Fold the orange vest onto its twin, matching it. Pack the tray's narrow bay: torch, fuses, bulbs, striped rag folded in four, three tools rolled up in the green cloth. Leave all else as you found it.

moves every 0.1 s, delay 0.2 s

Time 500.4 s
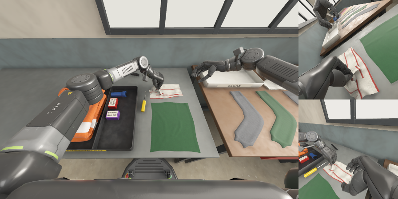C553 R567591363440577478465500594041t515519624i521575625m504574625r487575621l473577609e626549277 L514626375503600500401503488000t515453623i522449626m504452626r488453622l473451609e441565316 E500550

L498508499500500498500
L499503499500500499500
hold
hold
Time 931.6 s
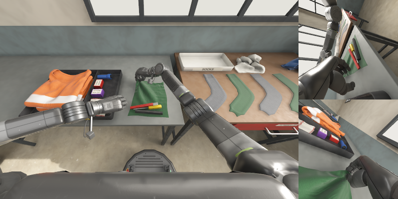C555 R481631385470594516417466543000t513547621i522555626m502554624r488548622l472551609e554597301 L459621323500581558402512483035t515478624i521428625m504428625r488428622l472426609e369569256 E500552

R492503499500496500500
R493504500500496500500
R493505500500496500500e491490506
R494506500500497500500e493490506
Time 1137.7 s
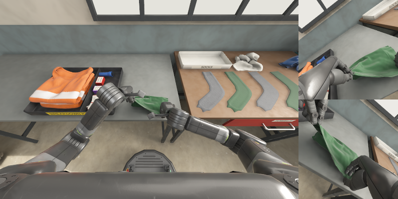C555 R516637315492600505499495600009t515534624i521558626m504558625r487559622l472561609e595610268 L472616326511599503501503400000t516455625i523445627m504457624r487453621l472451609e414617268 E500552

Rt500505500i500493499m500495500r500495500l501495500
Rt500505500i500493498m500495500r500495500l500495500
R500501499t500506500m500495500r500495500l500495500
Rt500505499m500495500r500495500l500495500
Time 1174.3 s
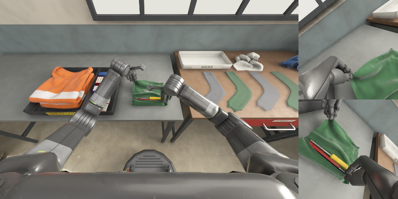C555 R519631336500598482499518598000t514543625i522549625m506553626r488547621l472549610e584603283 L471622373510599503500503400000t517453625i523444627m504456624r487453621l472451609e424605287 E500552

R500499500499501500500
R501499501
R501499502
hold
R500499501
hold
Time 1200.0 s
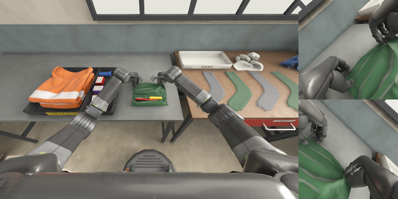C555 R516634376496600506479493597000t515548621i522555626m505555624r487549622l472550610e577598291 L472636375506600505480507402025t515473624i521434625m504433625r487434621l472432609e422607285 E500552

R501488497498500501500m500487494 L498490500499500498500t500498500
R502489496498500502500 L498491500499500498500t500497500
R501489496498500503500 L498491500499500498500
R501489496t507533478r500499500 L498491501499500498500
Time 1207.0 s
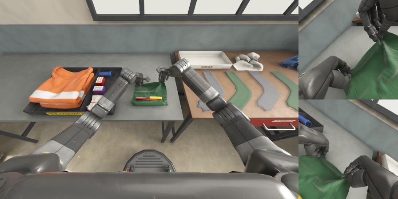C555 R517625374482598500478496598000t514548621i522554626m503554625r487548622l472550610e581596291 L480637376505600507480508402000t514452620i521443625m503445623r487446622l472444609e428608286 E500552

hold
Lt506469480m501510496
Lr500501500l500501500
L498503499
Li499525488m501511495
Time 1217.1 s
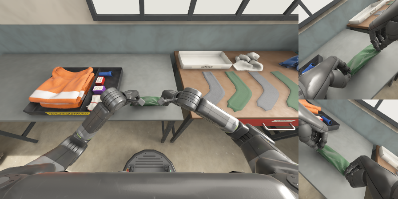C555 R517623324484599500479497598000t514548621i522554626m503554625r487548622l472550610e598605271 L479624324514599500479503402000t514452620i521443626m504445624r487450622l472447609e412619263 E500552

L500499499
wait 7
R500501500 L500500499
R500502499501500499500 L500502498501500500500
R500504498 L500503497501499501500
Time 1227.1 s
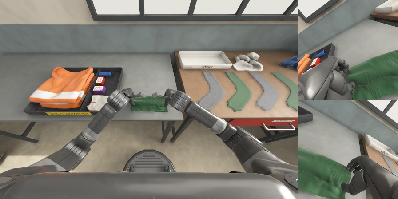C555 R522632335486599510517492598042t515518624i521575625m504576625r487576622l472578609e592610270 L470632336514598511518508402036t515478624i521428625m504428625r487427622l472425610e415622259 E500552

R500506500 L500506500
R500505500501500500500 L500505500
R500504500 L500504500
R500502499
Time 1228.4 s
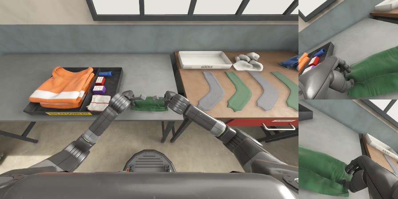C555 R522635335487599511516492598020t515529624i521564626m504564626r487565622l472566609e592611268 L470636336514598511517508402019t516468623i521434624m504434625r487435622l472433610e415623257 E500552

Rt505536480i499480491m500488495 L501500498499501501500t504475485r500503500l500503500
R500500499499499499500t504526485i499483493m500492498r500497500l501498500 L500500498499501500500i500520493m500507498r500503500l500503500
Rt504523487i499483493r500497500l501497500 L500500498t503479489i500519494r500504500l500504500
Rt503518491i499484495m501494499r500497500l500497500 L500500498500501500500t502485493i499516495m500505499
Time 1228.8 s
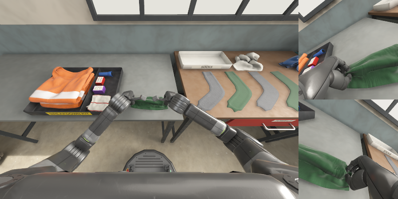C555 R522636335487599509514493599000t515546619i521559623m504558623r487559622l472561609e592611269 L471636335513599509515507401000t517453619i521439624m504442623r487440622l472438610e415623258 E500552

Rt502512495i499486496m501495499r500497500l500497500 Lt501492497i498513496m500503500r500503500l500503500
Rt502506499i500490498m500497500r500497500l500497500 Lt500497500i499510497m500502500r500503500l500503500
Rt501502500i500492498m500498500r500497500l500497500 Lt500501501i499508498m500501500
Rt501500501i500493499r500497500l500497500 Lt500503502i500507498m500500501
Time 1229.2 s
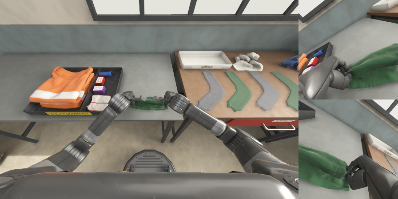C555 R522636335487599509514493599000t515546620i521558625m504557624r487555622l472557609e592611269 L471636335513599509514507401000t516453620i521439625m504444624r487444622l472443610e414623257 E500552

Rt500498502i500495499m500499500 Lt500505503i500505499m500499501r500501500
Rt500497502i500496499 Lt499505502
Rt500498501r500499500l500499500 Lt499504501r500501500l500501500
Rt500498500r500498500l500498500 Li500502500r500501500
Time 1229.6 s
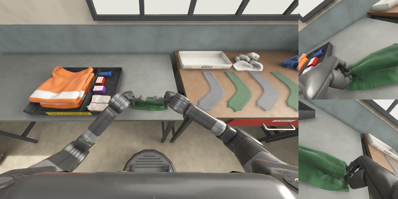C555 R522636335487599509514493599000t515542622i521557625m504556625r487552622l472554609e592611269 L471636335513599509515507401001t516458622i521441625m504443625r487446622l472444610e414623257 E500552

Rt500498501i500498500 Lt500502501i500501500
Ri500499500
Rt500498501 Lt500501501
Rt500499500 Ll500501500
Rt501510497i499494498m500497500 Lt501491497i499506498m500503499r500501500
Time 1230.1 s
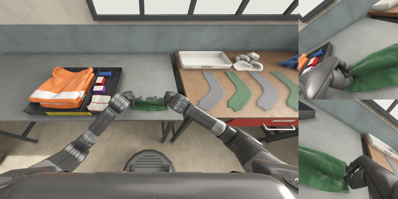C555 R522636335487599509514493599002t515538624i521555625m504556625r487550622l472552609e592611269 L471636335513599509515507401004t515462624i521442625m504443625r487447622l472445610e414623257 E500552

Rt503525489i499486494m501493497 Lt503475489i499514495m501507497
Rt506537478i498478489m501489495 Lt505463478i499521490m501511495
Rt507539475i498476488m501489494r500499500l500499500 Lt506462476i499523489m501511495
Lr500501500l500501500
Lt507463476i501524489
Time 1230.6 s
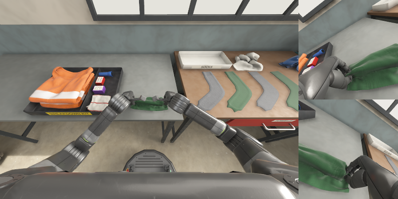C555 R522636335487599509514493599000t515543623i522554625m505554624r487550622l472552609e592611269 L471636335513599509514507401000t514457622i519443625m504446624r487448622l472446610e414623257 E500552

Ri497475487m500488494r500499500l500499500 Lt507462476m500511495r500501500l500501500
Li500525488r500501500
Rm499488494 Ll500501500
Li499526488m501510495r500501500
hold
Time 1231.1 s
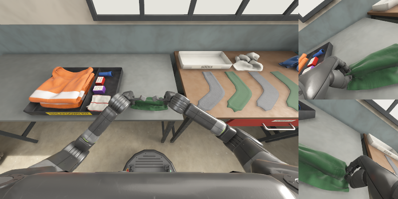C555 R522636335487599509514493599000t515544622i522555625m505554624r487549622l472551609e592611269 L471636335513599509515507401000t515456622i520442625m504448624r487449622l472447610e414623257 E500552

Rt507537476
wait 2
R500499499500499500500 L500499500
R500498499 L500498500
R500497500 L500497501499501500500
R499496501 L500495501l501501500
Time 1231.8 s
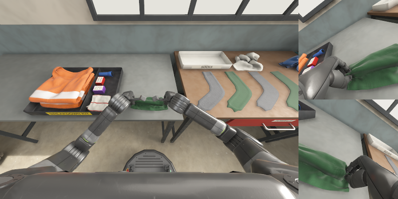C555 R522636334487599509514493599000t515544622i521555625m503553624r487549622l472551609e592611269 L471636335513599509515507401000t515456622i521442625m504448624r487450622l472448610e414623258 E500552

R499494501500499500500 L500494501
R499493501499499500500 L500493500500501500500
R500493500499499500500 L500493500
R500493500 L500493501499501500500e497496507
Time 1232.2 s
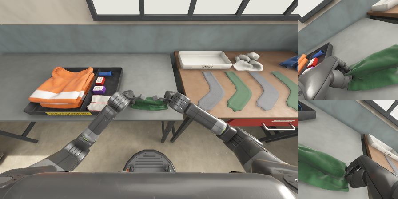C555 R522634335487599508513493599000t515544622i521555625m503553624r487549622l472551609e592610269 L471635335513599508514506401000t515456622i521442625m504448624r487450622l473448610e415622259 E500552

R500493500500498501500 L500494501499501500500
R500493501 L500494501
R500494501 L500494500499501500500
R500495500500499500500 L500494500
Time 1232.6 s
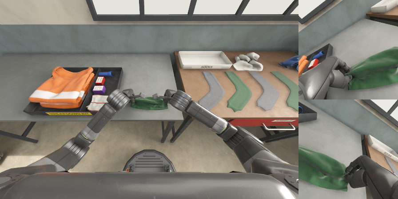C555 R522632335487599507511494599000t515545622i521555625m503553624r487549622l472551609e593609271 L471632336513599507512506401000t515456622i521442625m504448624r487450622l473448610e414621261 E500552

R499496500 L500495500500501500500
R499497500
L500497500
hold
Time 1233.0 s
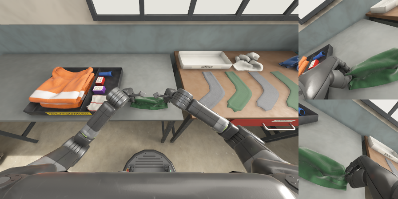C555 R522630335486599507509494599000t515545622i521555625m503553624r487549622l472551609e593609271 L471630336513599506511505401000t515456622i521442625m504448624r487450622l473448610e414621262 E500552

hold
hold
hold
R500498499
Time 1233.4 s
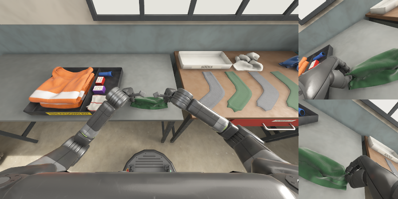C555 R522630335486599507509494599000t515545622i521555625m503553624r487549622l472551609e593609271 L471630336513599506511505401000t515456622i521442625m504448624r487450622l473448610e414620262 E500552

R500497500 L500498499
R500496500 L500497500
R500496500499499499500 L500496500500501500500
R500495500 L500495500
R500495501 L499494500500501501500
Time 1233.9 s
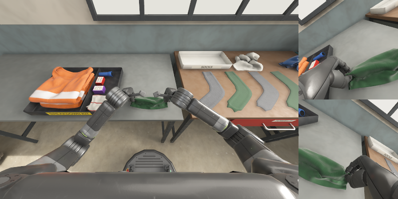C555 R522629335486599507509495599000t515545622i521555625m503553624r487549622l472551609e593609272 L471630336513599507511505401000t515456622i521442625m504448624r487450622l473448610e414620263 E500552

R500494500 L499494500500501501500
R500494500500499499500 L500494500t506462475
R500493500 L500493500500501500500
R500494501 L500493500500501500500
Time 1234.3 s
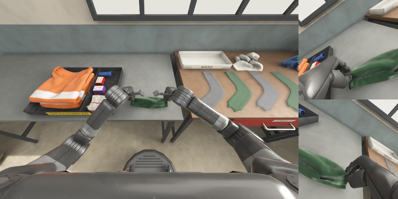C555 R522627336487599506508495600000t515545622i521555625m503553624r487549622l472551609e592608273 L471628336512599506509505401000t515456622i521442625m504448624r487450622l473448610e414620264 E500552

R500494500500499500500 L500494500
R500495500 L500495499500501501500
R500496500 L500496499
R500497500
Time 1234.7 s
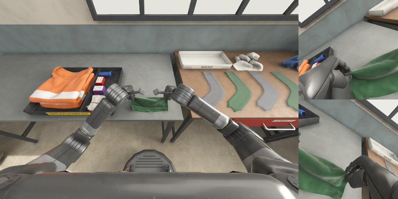C555 R522625336488599505507495600000t515545622i521555625m503553624r487549622l472551609e592607274 L471626336512599506508505400000t515456622i521442626m504448624r487450622l473448610e414619265 E500552

hold
hold
hold
hold
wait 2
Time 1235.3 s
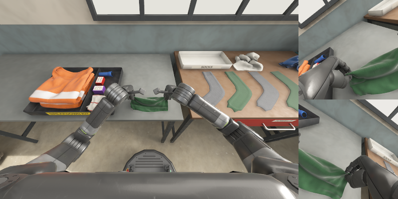C555 R522625336488599505507495600000t515545622i521555625m503553624r487549622l472551609e592607274 L471625336511599506507505400000t515456622i521442626m504448624r487450622l473448610e414619266 E500552

hold
hold
R500498499
hold
R500497499
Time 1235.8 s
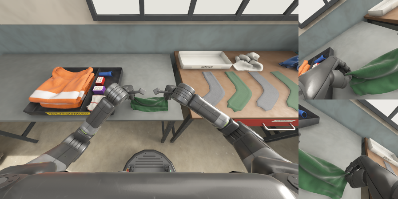C555 R522625336488599505507495600000t515545622i521555625m503553624r487549622l472551609e592607274 L471625336511599506508505400000t515456622i521442626m504448624r487450622l473448610e414619266 E500552

R500496499501500499500
R499495499
R499495499
R499495499
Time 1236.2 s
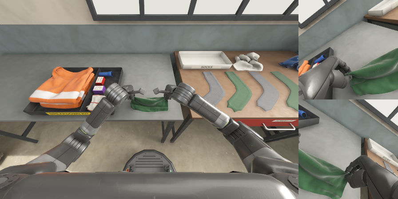C555 R522624336489599506507495600000t515545622i521555625m503553624r487549622l472551609e592606275 L471625336511599506508505400000t515456622i521442626m504448624r487450622l473448610e414619266 E500552

R500495499
R500496499
R500497499
hold
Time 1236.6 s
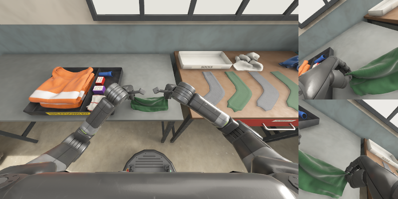C555 R522622336489599506507495600000t515545622i521555625m503553624r487549622l472551609e592606275 L471625336511599506508505400000t515456622i521442626m504448624r487450622l473448610e414619266 E500552

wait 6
R500498499 L500498499
L500497499
R500497499
R500496499 L500496500
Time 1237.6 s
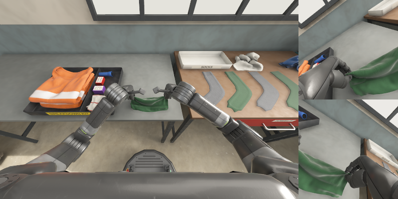C555 R522622336489599506507495600000t515545622i521555625m503553624r487549622l472551609e592606276 L471625336511599506508505400000t515456622i521442626m504448624r487450622l473448610e414619266 E500552

R500495499 L499496500
R499495500e502496503 L499496500
R499495500 L500496499
R500496499 L500496499
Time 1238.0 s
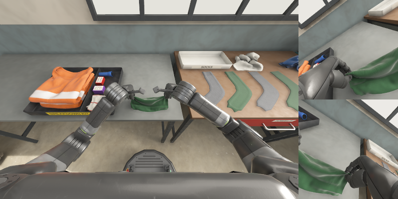C555 R522621336489599506507495600000t515545622i521555625m503553624r487549622l472551609e591606276 L471625336511599506507505400000t515456622i521442626m504448624r487450622l473448610e415619266 E500552

R501497499
R500497499
hold
R500498499500499501500
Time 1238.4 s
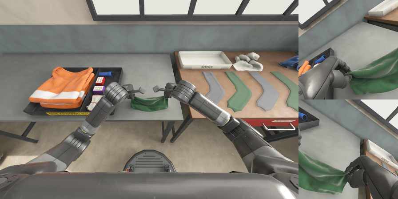C555 R522620336489599506507495600000t515545622i521555625m503553624r487549622l472551609e592605277 L471624336511599506507505400000t515456622i521442626m504448624r487450622l473448610e415619267 E500552

hold
R500499499500500500500
hold
hold
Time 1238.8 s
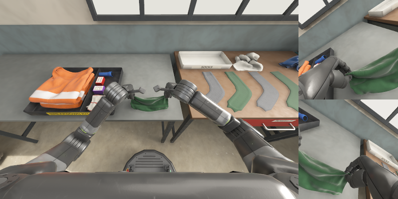C555 R522620336488599506506495600000t515545622i521555625m503553624r487549622l472551609e592605277 L471624336511599506507505400000t515456622i521442626m504448624r487450622l473448610e415618267 E500552

hold
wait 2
R500500498
R500501497
R501502496
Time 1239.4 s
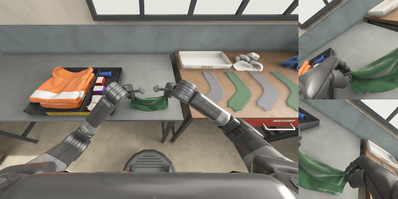C555 R522620336488599506506495600000t515545622i521555625m503553624r487549622l472551609e592605277 L471624336511599506508505400000t515456622i521442626m504448624r487450622l473448610e415619267 E500552

R501503495
R500505494
R500506494
R500506494
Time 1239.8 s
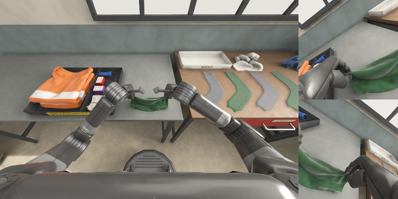C555 R522621335488599506506495600000t515545622i521555625m503553624r487549622l472551609e592605276 L471624336511599506508505400000t515456622i521442626m504448624r487450622l473448610e415619267 E500552

R500507494
R499507494
R499508494
R499508494500499500500
